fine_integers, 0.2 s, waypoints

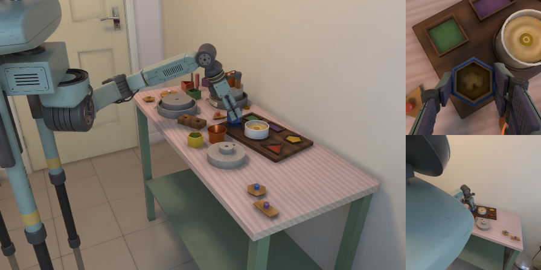R 761 258 81, 44 -1 -90, -2 -100 1, 51. Base. Camera 471 -943 650, 12 87 -48, 99 -14 0
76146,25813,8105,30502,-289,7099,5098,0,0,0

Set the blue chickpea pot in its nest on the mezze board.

76141,25804,7876,30517,-268,7080,4142,42,-19,2
